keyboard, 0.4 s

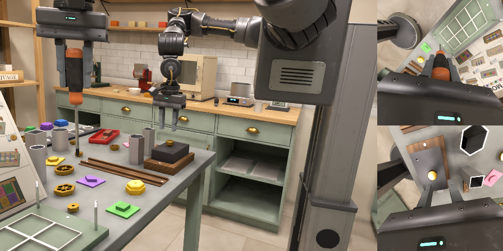R -57 254 986, 0 100 0, -91 0 40, 38. L -204 60 523, 0 100 0, -99 0 -16, 29. Base. Camera 388, 2 24 97, 100 -7 0

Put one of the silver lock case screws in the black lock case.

R> a46 f6 w89 L> x29
